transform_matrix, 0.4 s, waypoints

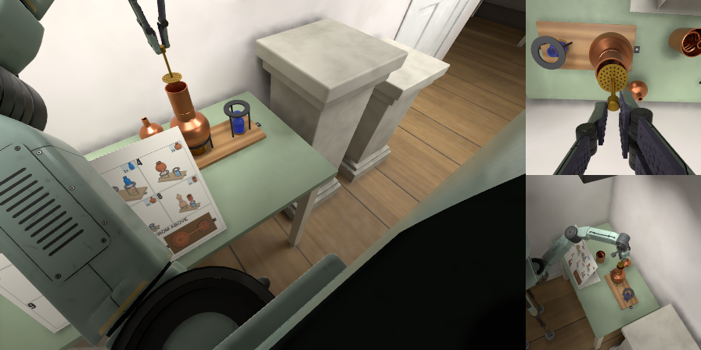R 784 -166 369, 19 2 -98, -2 100 2, 13. Base. Camera 216 -43 588, 48 -34 -81, -58 -81 0
matrix: -0.982 -0.022 0.186 0.784 -0.018 1.000 0.023 -0.166 -0.186 0.019 -0.982 0.369; gripper: 0.013
base: 0.000 0.000 0.000

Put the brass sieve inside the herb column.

matrix: -0.981 0.012 0.191 0.785 0.014 1.000 0.011 -0.168 -0.191 0.013 -0.981 0.334; gripper: 0.000
